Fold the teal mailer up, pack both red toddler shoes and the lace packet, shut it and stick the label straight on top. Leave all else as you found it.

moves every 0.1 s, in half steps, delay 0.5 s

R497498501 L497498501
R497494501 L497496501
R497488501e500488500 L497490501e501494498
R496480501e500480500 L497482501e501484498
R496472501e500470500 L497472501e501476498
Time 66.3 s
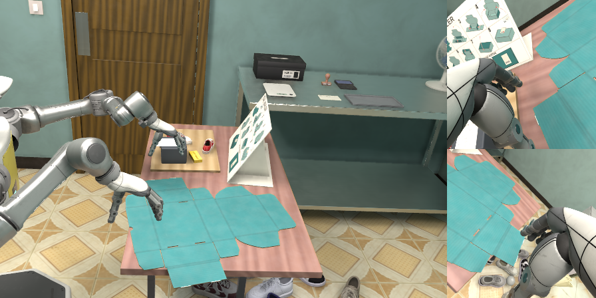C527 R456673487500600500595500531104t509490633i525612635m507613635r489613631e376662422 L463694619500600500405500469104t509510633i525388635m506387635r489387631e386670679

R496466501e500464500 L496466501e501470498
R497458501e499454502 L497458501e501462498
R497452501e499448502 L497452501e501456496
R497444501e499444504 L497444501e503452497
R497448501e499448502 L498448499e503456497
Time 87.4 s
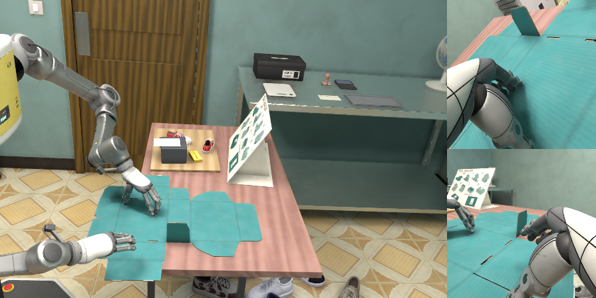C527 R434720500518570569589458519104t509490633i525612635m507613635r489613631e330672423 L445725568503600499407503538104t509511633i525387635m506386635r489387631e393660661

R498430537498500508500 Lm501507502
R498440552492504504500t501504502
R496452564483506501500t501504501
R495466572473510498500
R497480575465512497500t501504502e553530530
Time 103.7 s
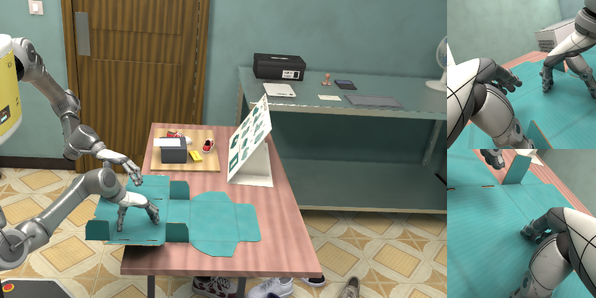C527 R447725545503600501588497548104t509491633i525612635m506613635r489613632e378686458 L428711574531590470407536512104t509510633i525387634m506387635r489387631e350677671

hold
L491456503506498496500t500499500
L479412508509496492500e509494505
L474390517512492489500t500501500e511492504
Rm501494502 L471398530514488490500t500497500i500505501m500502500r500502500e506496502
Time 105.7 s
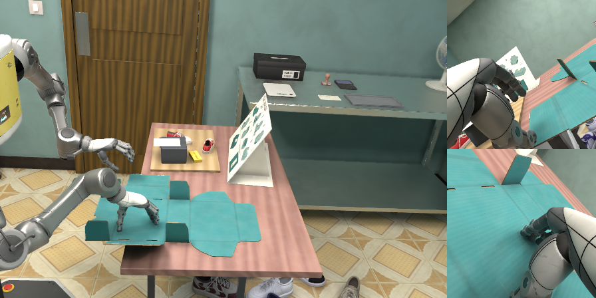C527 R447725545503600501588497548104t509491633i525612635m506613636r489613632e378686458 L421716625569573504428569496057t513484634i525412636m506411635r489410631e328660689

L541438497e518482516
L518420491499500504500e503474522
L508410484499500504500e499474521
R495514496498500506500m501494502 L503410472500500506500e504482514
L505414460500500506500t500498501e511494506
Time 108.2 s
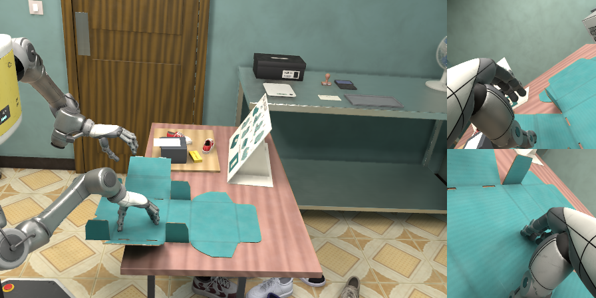C527 R447725545502600501588497547104t509492633i525612635m507614635r489613632e378686458 L427686595552585503415552495059t512487634i525411635m506412635r489411631e348677672

R491510495 L533514463511534516500t500499500i500502500m500502500r500502500e570462517
R469488492499500497500 L533512463511536516500t501495500i500505500m500505500r500505500
R444466490499500489500e467506479 L531512462511536516500
R422464489499500477500t500499500m500498500e437512475 L530512461511534516500t500495500i500502500m500501500
R408478486499502470500t500503501i500498501m499501499r500499500e406518473 L530510459511534516500t501483497i500509499m500505499
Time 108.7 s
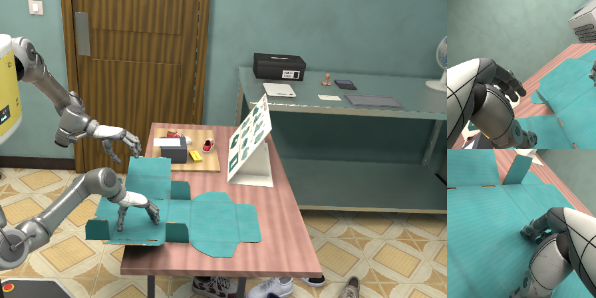C527 R447725545502600501588497547104t509492633i525612635m507613635r489613632e378686458 L433689589544590500411544514060t512487634i525411635m506412635r489411631e356673673

R402490485500502466500t501506500i500495500m499499498r500495500e384518475 L532510460511536516500t500498500i500502500m500501500
R404494485501502465500t502510500i500492500m499495498r500492500e378512475 L531514462511536516500t499504500i500499500
R404496485502500463500t502510500i500491500m500493499r500490500e375506476 L532520466510534516500m500498500
R408500486504502463500t502510500i500491500m500491500r500490500e377496477 L531526468508536515500
R420512488503502465500t501506500i500490500m500490500r500489500 L530536474506536515500
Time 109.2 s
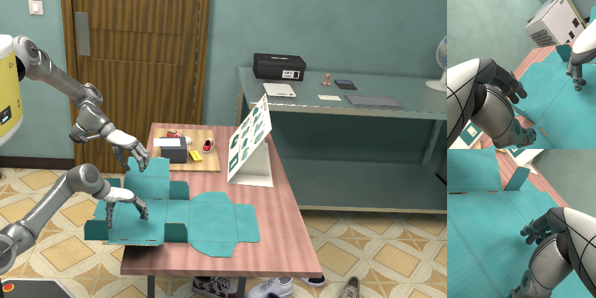C527 R431719543520598501587482547097t509495634i525611635m507605636r489612632e364689453 L441693579530595499415527545039t515474633i525420635m506418635r489416631e375663675

R437528492501500465500t501505500i500489500m500495500r500489500 L528544480504538514500
R460550495499500464500t501504500i500495500m500495500r500496500 L528552484504538514500
R478562497500498466500i500495500r500496500 L530552485502538513500
R490546499503498478500t500510500i500494500m500496500r500497500 L528554484502536513500
Rt500501500i500499500m500499500r500499500 L526552483502536513500
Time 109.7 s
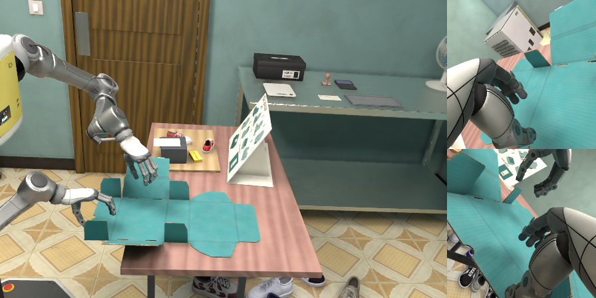C527 R412718540547588502579457545071t512509634i525597635m506594635r489598632e333690447 L448699572518598500429513569050t513482634i525417635m506416635r489416631e391650673

Ri500501500r500499500 L526552483502536513500
Ri500501500 L526548485503534511500
L518540491502522507500
L505532497
R497500501 L497528501
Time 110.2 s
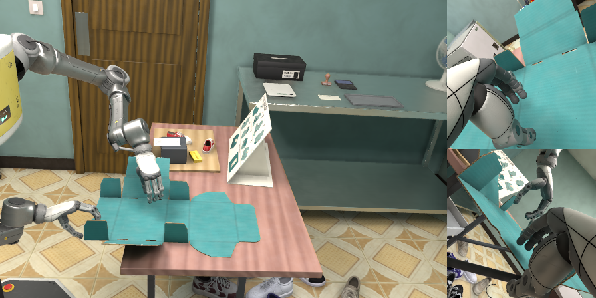C527 R407728539566575503567440545057t513516634i525588635m506589635r489590632e326689447 L455715567505600499458503591050t513482634i525417635m506416635r489416631e405639667

L495526503
L498516499
L496514501
Li500499500
Lt500498500
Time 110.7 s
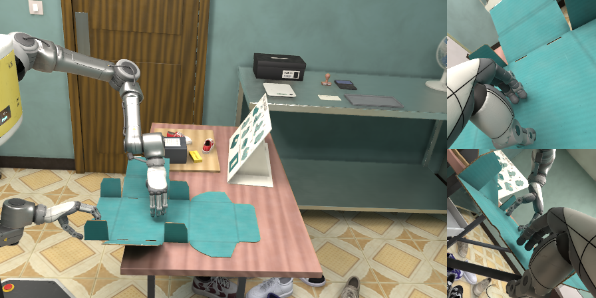C527 R407728539565576503567441545060t512513634i525588635m506589635r489590632e326689447 L458724565500600500470500595050t513483634i525417635m506416635r489416631e414633658

R506498500 Li501498501
R534498499 Li501497501m501499501
R559494498t500498500i500502500m500502500r500501500e544508502
R552472500499500502500t500497500i500503500m500503500r500503500 Lt500497501
R528446503500500506500t500499500i500502500m500501500r500501500
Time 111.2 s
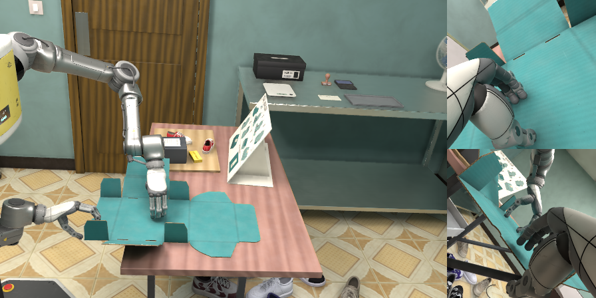C527 R407728539565576503567441545060t512513634i525588635m506589635r489590632e326689447 L458724565500600500470500595050t513483634i524418635m506417635r489416631e414633657

R518436504502502513500t499496500i500504500m500503500r500504500 Li501496501
R524442504501504521500t500499500i500502500m500502500r500502500
R534452505501506530500t500497500i500505500m500505500r500505500e543512523
R540458507501504536500t500501500i500502500m500503500r500502500 L496516501i501497500m499500500
R544464506500504538500t500499500i500505500m500505500r500505500 Lt500498500
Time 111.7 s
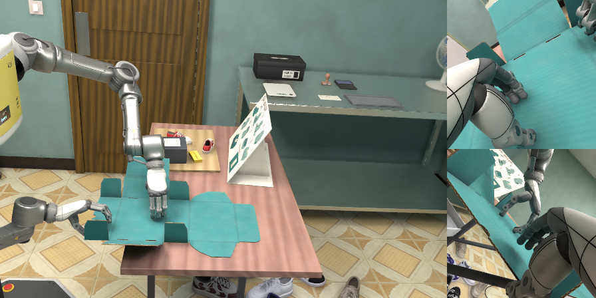C527 R417723539564577503568442545066t512509634i525591635m506591635r489592632e332690447 L459724565500600500470500595050t513483634i525417635m507416635r489416631e414633657

R546470507498504537500t500502501i500503500m500503500r500503500
R551478506498504537500t500499501i500505500m500505500r500505500 Lt500497499i500497500
R554484507498504537500t500502501i500502500m500502500r500502500
R554490507498504537500t500501501i500505500m500505500r500505500
R551498506496504537500
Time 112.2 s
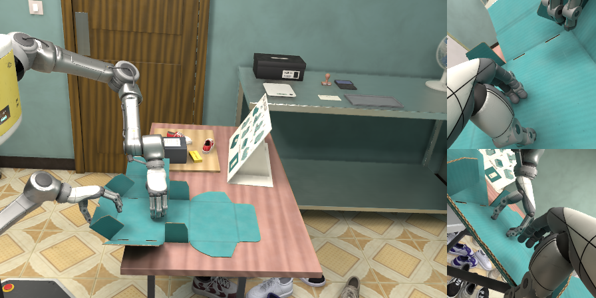C527 R425712540538592502584464541080t511501633i525597636m506597635r489598632e343692452 L459724565500600501470500595050t513483635i525417636m506416635r489416631e414633657

R538504506497504535500t500501501i500506500m500506500r500506500e577488527
R525512506498504533500t500499501i500507500m500508500r500508500
R510518503498502533500t500498500i500508499m500509500r500509500
R497522501498502533500m500506500 Lt501496500
R492528499498502533500t501505501 Li500497500m501500500
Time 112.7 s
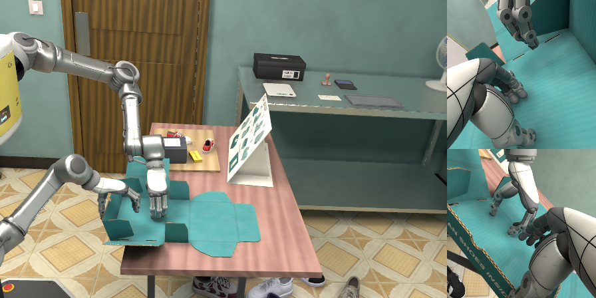C527 R436710541510599500591491539094t509493633i525603636m507603635r489603632e365692460 L459724565501600500470500595051t513483634i525417635m506416635r489416631e414633657

R492534499499502529500t501507502
R494540498499502521500t501509503 Lm501501501
R497548497499502510500t501510503 Li500497501
R499540496t502513504
Rt502516504 Li500498501
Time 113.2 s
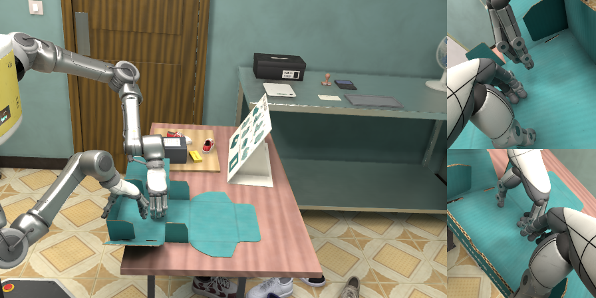C527 R436714542480598499590518539104t508484631i525612635m507613635r489614632e376690465 L459724565501600500470500596051t513483634i525416635m506416635r489416631e414633657

Rt502513504
R501518496t501510503 Li500498500
Rt501507502 Li500498500
Rt501508502 Lt501496501
Rt501507501
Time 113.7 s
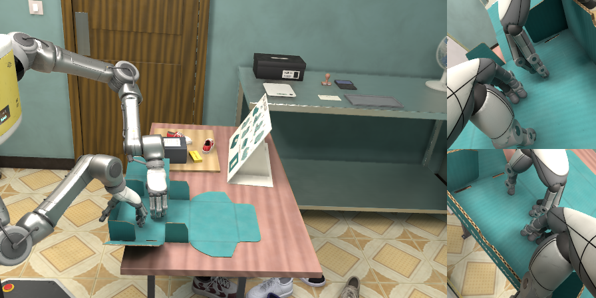C527 R435720543470595498588528538104t509488632i525612635m507613635r489614632e376690467 L459724565501600500470501596051t513482634i525416636m507416636r489416631e414633657

R499516496t501505501 Li500499500
hold
Rt500503501
hold
Rm499502500 Lt501496499m500499500
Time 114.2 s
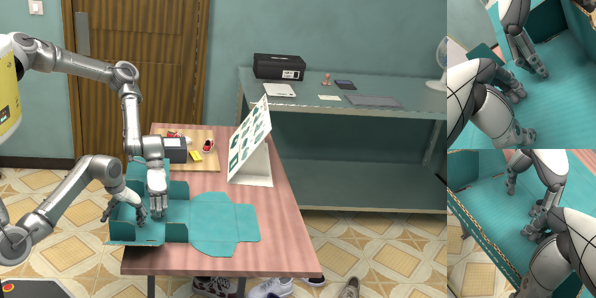C527 R435720543471596498588528539104t509490632i525612635m507612635r489614632e376690467 L459724565501600500470500595051t513482634i525415636m507416636r489416631e414633657

Li500501500
Le487526502
Le468558508
L496514501e453584508
Lt501495500i500502500e445596501
Rm500502501 Le441596493
Le440596484
Lm499499500e439596474
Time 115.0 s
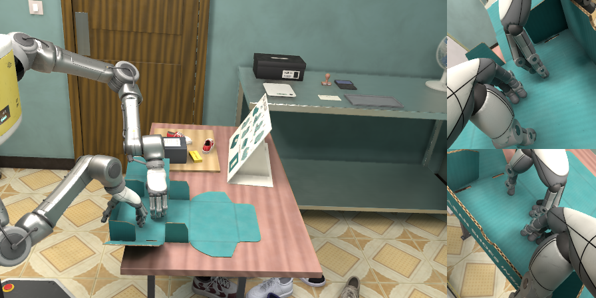C527 R435720543471596498588527539104t509491632i525612635m507612635r489614632e376690467 L459724565501600500470500596051t513482634i525415635m507416635r489416631e412637658

R499516496499502502500m499503500 Le437596462
Li500503500e436594452
Le437590441
Lm501500500e438584431
Lt501494500e444574427
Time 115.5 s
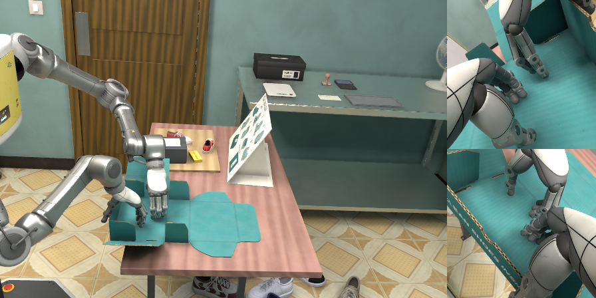C527 R435720543472596498588527539104t509492633i525612635m507612636r489614632e376690467 L459724565500600500470500596051t513483634i525415635m506416635r489416631e399659656

Le462546450
Rm499504499
L497514503i500503500
R501516496
hold
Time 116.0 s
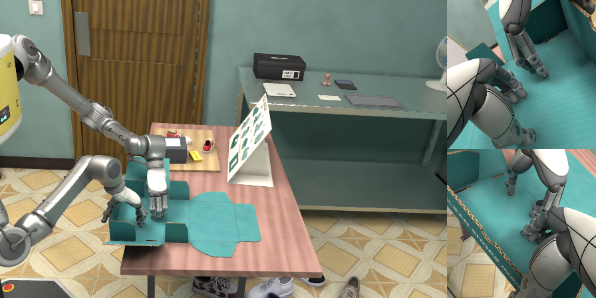C527 R435720543472596499588527539104t509492633i525612635m506612636r489614632e376690467 L459724565500600500470500596051t513483634i525416636m506416635r489416631e384680642

Lt501494499
L501488509
L508446515
L522414530499506504500t500501500i500501500
L532412549497516510500t500502501i500501500
L543428569497522516500t500499501i500504500m500504500r500504500e567434528
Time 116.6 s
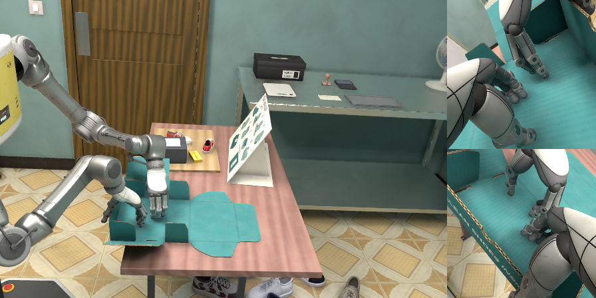C527 R435720543471596499588527539104t509492633i525612635m506612635r489614632e376690467 L458724565500600500470500596049t513481634i525416636m507416635r489416631e383682639

L550440578498528520500t501497500i500505500m500505500r500505500e572428519
L555464577498526520500i500503500m500505500r500505500
Rm500504500 L563494571497520516500t500499500m499500500r500504500
Rm500504501 L551520550499512510500t501488498i500507499m500502500r500506500
L526530523499506504500t500500501i500502500r500501500
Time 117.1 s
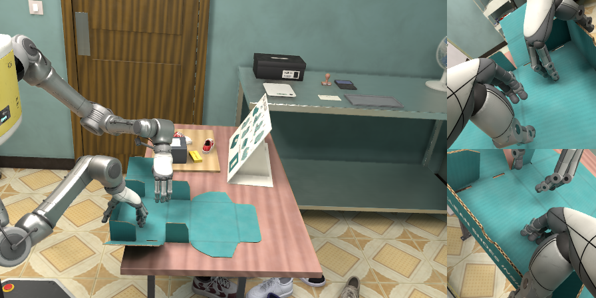C527 R435720543471596499588527539104t509492633i525612635m506613635r489614632e376690467 L466706577493600499482500598042t514478634i525421636m507418635r489418631e393672646

L505534504t500499500i500504500m500505500r500503500
L498534499t500499501i500505500m500508500r500505500
L500526500t501493500i500509500m500510500r500509500
L500514500t502490500i500510500m500511500r500511500
Lt502491500i500505500m500505500r500505500
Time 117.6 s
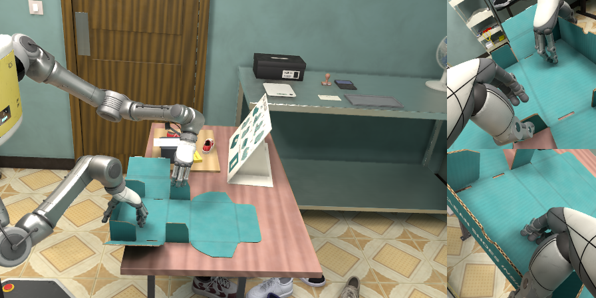C527 R435720543472596499588527539104t509492633i525612635m507612636r489614632e376690467 L476707589482598498495501600030t515470633i525427635m507422635r489425631e406660644

L498500499t501497500i500504500m500505500r500505500
Lt501497500i500505500m500505500r500505500
Rm500504499 Lt501496500i500505500m500505500r500505500
Li500506500m500505500r500506500
Lt501496500m500505500r500505500
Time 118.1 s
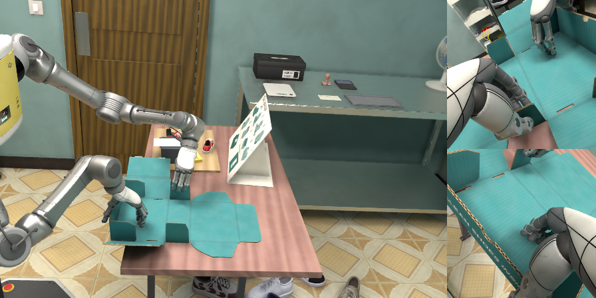C527 R435720543472596499588526539104t509492633i525612635m506613636r489614632e376690467 L476712589483598499495501600011t516463634i525437635m506435635r489435631e405661643

Lt500497499i499503499m500501500r500504500
Lt502479491i497512494m500504497r500504500
Lt505463480i496520489m499509494r500506497
Lt506456474i495524486m499511493r500509496
Lt506458475
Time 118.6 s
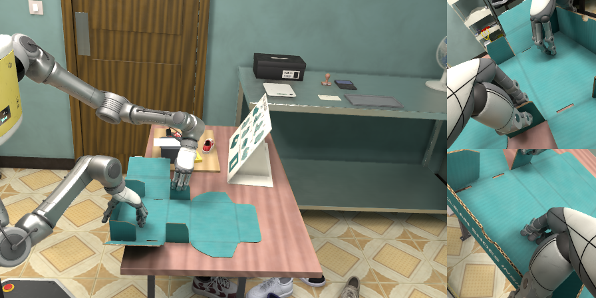C527 R435720543472596498588527539104t509492633i525612635m507613635r489614632e376690467 L476712589483598499495501600001t517460635i525443636m506443636r489443632e405661643

Lt505459475i496525486
Lt505459476i495524487
Lt505459476m500510495
Lt505459476
Rm499502501 Lt505459476r500509496
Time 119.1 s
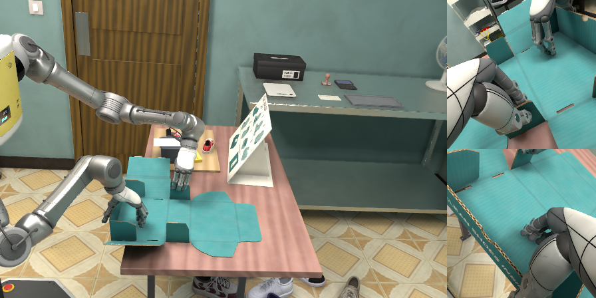C527 R435720543472596499588527539104t509492633i525612635m507613635r489614632e376690467 L476712589483599499495501600000t517457633i524444635m506443634r489444632e405661643

Lt505459476
Lt505459476
Lt505459476
L481496500501500490500t505459476r501510495
L456492498503498478500t505459476
L439496499502498467500t505459476
L436502496501500465500t505459476r501508496
L443510494501500465500t504459476i495525486
Rm497504500 L454514493501500465500t504459476
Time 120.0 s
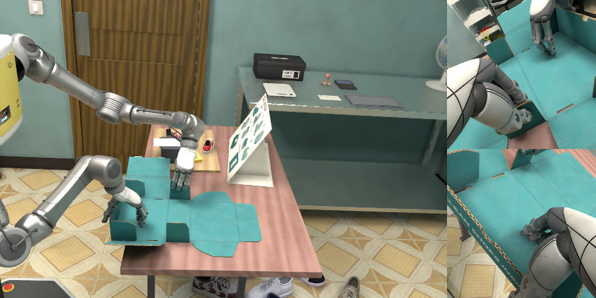C527 R435720543472596499588526539104t509492633i525612635m507613635r489614632e375690467 L476712589485599499495500600000t517457633i525444635m507444634r488444632e404662644

L458522494502500463500t504460476i495527485r500506497
Rm497504500 L461532498502500463500t504460477
Rm497503500 L460542500502500463500t506460476i495527486m499510494
L464552501502502463500t506460476
L470558503503502465500t505460476r500505498
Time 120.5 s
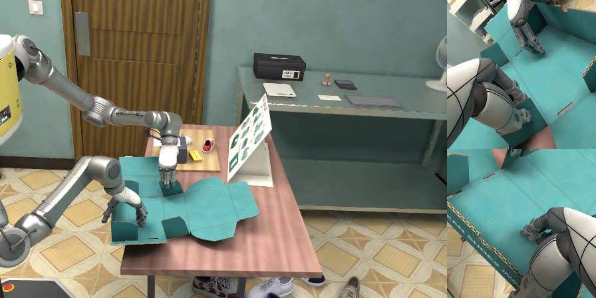C527 R435720543472596499588526540104t509492633i525612635m508612635r489614632e375690466 L464712589516599501494500600000t518456633i524443636m507444634r489446631e383673656

L477562505502500467500t505461476
Rm498499501 L487560506502500467500t505461476
Rm498498501 L497556510502500467500t505461476
Rm498496501 L505550510502500467500t505461477
L508546509502500467500t505461477
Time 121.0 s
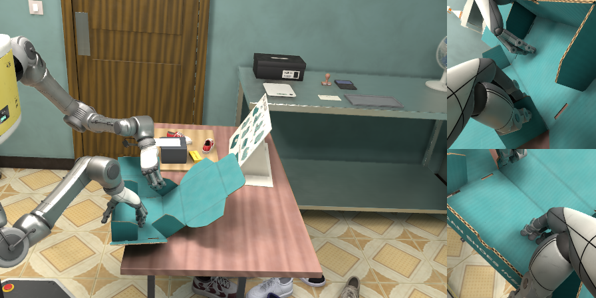C527 R434720542473596499588525539104t509493633i525612635m506616635r489614632e375690466 L457714587551586502495500600000t518455632i525441636m507443633r489446631e362683658

Rm499492502 L508538509501500479500t505461477
Rm500491502 L506530506t505461477
Rm500491502 Lt505461477
Rm501492502 Lt505461476r500506497
Rm501493502 Lt505461476
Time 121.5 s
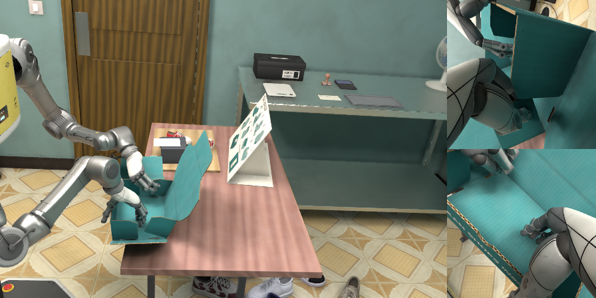C527 R435720543473596499589525539104t509493633i525612635m505619634r489614632e375691467 L455718587575566504495500600000t518454632i525442636m507443633r489445631e343690653

Rm501495502 Lt505461476
Lt505461476r500505498
Lt505461476
Rm501500501 Lt505461476
Lt505461476
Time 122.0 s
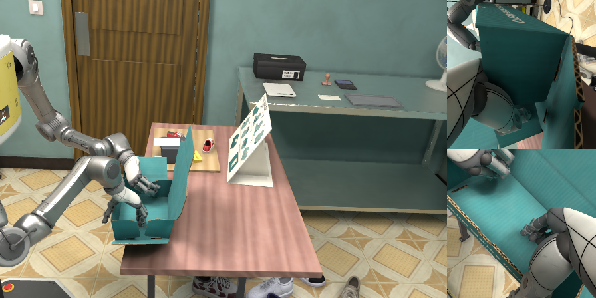C527 R435720543473596499589525539103t509494633i525612635m505612635r489614632e375691467 L456719588580560504495500600000t518455632i525442636m507443633r489445631e341690653

Rm501501501 Lt505461476
Rm500502501 Lt505461476
Rm500503501 Lt505461476
Lt505461476
Rm500504500 Lt505461476
Lt505461476
Rm500505500 Lt505461476
Rm500505500 Lt505461476
Rm500506500 Lt505461476
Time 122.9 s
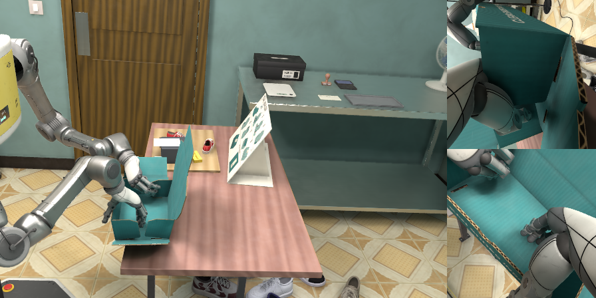C527 R435720543473596499589525539101t509494633i525612635m506610636r489614632e375691466 L455719588580560504495500600000t518455632i525442636m507443633r488445631e341690653

Lt505461476
Rm501507500 Lt505461476
Lt505461476
Rm500508499 Lt505461476
Rm500509499 Lt505461476
Lt505461476
Rm500509499 Lt505461476
Rm500510499 Lt505461476
Rt500499500 Lt505461476
Rt499497500 Lt505461476
Rt499496500 Lt505461476
Rm500510500 Lt505461476
Lt505461476e497504491
L498514506498494512500t505461476
L491506510499486523500t505461476
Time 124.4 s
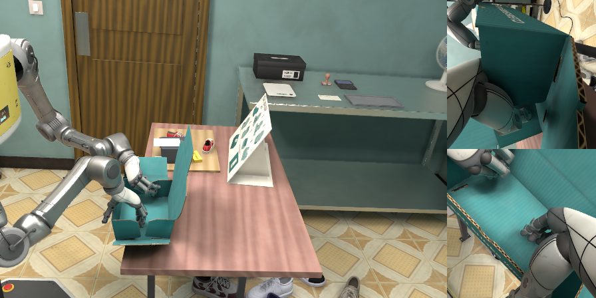C527 R435720542473596499589525539103t509494633i525612635m506612635r489614632e375691466 L456719588580560504495500600000t518455632i525442636m507443633r488445631e341690653

L487506513498486527500t505461476
L487512513498492520500t506460476
Rt500502501m500509499 L487520508499498510500t506460476i495526486m499510496
L488524504500498500500t506460476
Rm499507499 L491522501498498499500t506459475
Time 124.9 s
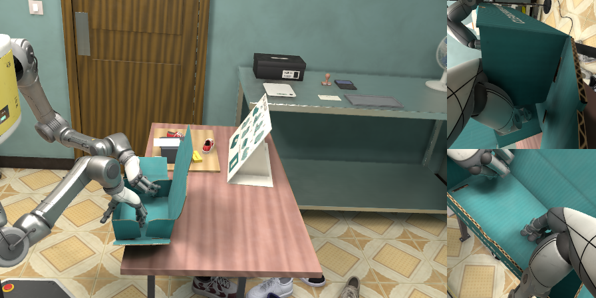C527 R435720542473596499589525539104t509489633i525612635m506612636r489614632e375690466 L455719588577563506493500600000t518455632i525442636m507443633r488445631e341692650

Rt500503501 L493518502t506459475
Rt500503501 L495516503498500506500t506459475
Rm498505499 Lt506459475
Rt500503501 Lt506459475
Rm498505500 Lt506459475
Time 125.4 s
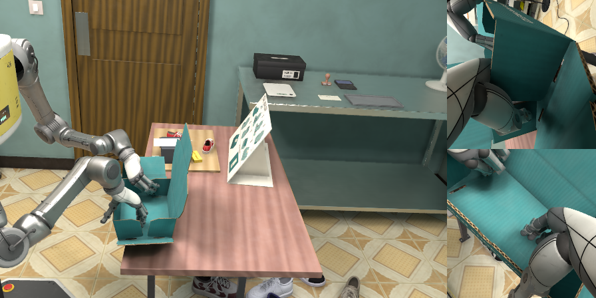C527 R435720542473596499589525539104t509488632i525612635m507615635r489614632e375690466 L453720590574567510488499599000t518456633i524443636m507444633r488445630e339692649

Rt500502501i500497501m499499501r500498500 L495514503498498508500t506459475
R503514499t500508502i499494502m499496501r500495500 L492512504497492516500t506459475
R504514499498504508500t500522504i499486503m499491501r500493500 L492510506496490524500t506459475r501504498
R505514497498506508500t501541504i499478503m499486502 L496510501496494524500t506459475
R504514493496508507500t502551499i499474501m499484501 L504512495496502520500t506459475
R505514491496510507500t500540496i499481500m499488501 L508514490498506514500t506459475r500503499
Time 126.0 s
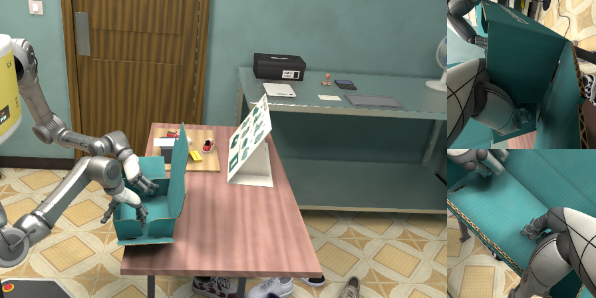C527 R435720542473596499589525539104t509490633i525612635m507615634r489614632e375690466 L453720590574566509488500599000t518456633i524443636m507444633r488445630e338692650

R503514490496512507500t500530491i499481496m499484500r500497500 L511514487498508508500t506459475r500502500
R505514491498512506500t504534482i499467489m500464495r500492500 L511516485499510504500t506459476
R507514492498510506500t502524488i500477492m500470496r499488500 L509516486500508500500t506460475i495528485
R506512494t500513494i500493498m500484498r498485501 L503514490t506460476
Rt499502498i501508503m500501501r498484502 Lt506460476m499508497r500503499
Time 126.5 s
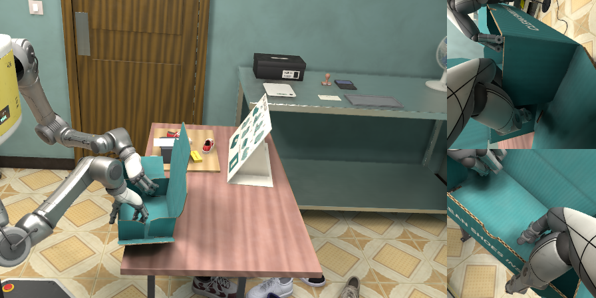C527 R436720542470596500589528537046t515530637i524584638m507600635r489606632e376690467 L453720590566574510486500599000t518456633i524443636m507444632r489446629e344691650

Rt499498500i501509503m500505502r499488501 Lt506460476
R501506498499504504500t499496501i501508503r500487500 L497510495497504503500t506460476
Rt499497500i501505501m500503501r500487500 Lt506460476
Rt499497501i500503501r500488500 Lt506460475
Rt498491501i500508501m500504501 Lt506460475
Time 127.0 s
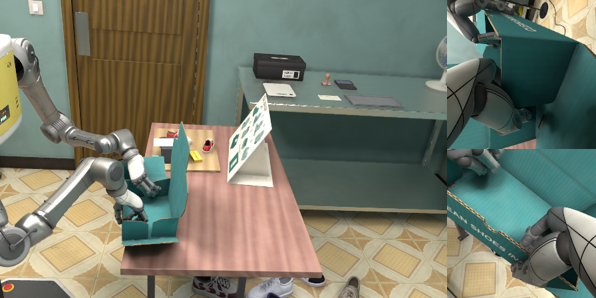C527 R437721541469595501590529531007t517539632i523559632m506567633r489595631e375691467 L456720588568573507490499600000t518455633i524441636m506445633r489447630e346691650

Rt498487501i500511501m500507501r500499500 Lt506460475
Rt497484501i500512501m500509501r500506500 Lt505460476
Rt497484500i500511500m500510500r500509500 Lt505460476
Rt498484499i500511500m500511500r500511500 Lt505460476
Rt498485498i500512500m500515500r500511500 Lt505460476
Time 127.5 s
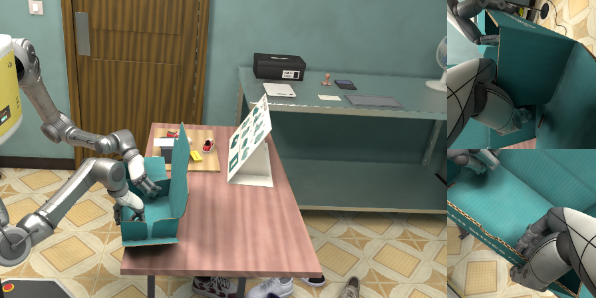C527 R437722540468595501590531530024t515530634i524569635m506572635r489576631e375691468 L456720588568573506491500600000t518455632i524441636m506444633r489447630e346691651

Rt498486498i500516500m500519500r500512500 Lt505460476
Rt498487498i501519499m500522500r500515500 Lt505460476r500503499
Rt498489498i501520498m500523499r500515499 Lt505460476
Rt499494499i501517497m500520499r500514499 Lt505460476
Rt501506502i500512498m500517500r500510499 Lt505460476r500504498
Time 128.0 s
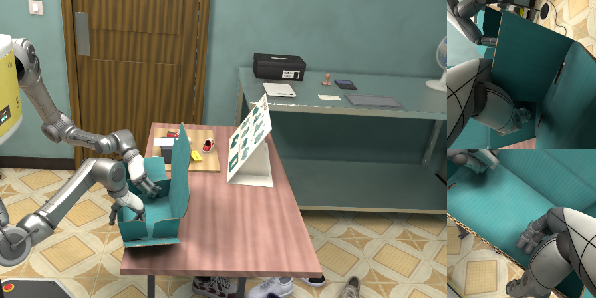C527 R437722540468595501590531530065t511505633i524586636m506585635r489588631e375691468 L456720588568573506491500600000t518455632i524441636m506444633r489447630e346690651

R501510498497498503500t501510503i500495501m500498502r500496500 Lt505460476
R499508497495494503500t502511502i500489502m500494502 Lt505460476
R499506496491492503500t500503501m500494502r500494501 Lt505460476
R497502495491492503500i500494500m500494501r500494501 Lt505460476
R499500496491494503500i500495500m500495501r500494500 L497510497t505460476
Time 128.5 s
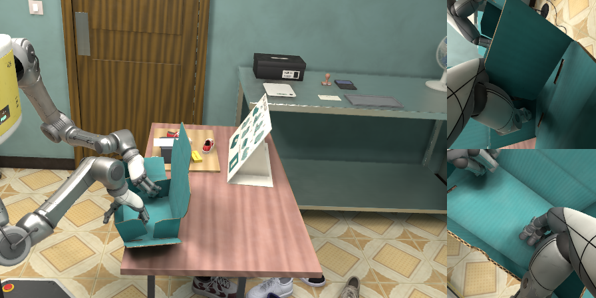C527 R437721541469595501591529530098t509490631i525607634m506602633r489603631e375691468 L456720588569573506492500600000t518455632i524441636m506444633r489447630e346690651

R499500497i500494500m500495500 Lt505460476
Ri500494500m500495500r500495500 Lt505460476
Rt500501500i500494500m500495500r500495500 Lt505460476
Ri500495500m500495500r500495500 Lt505460476
Ri500495500m500495500r500495500 Lt505460476
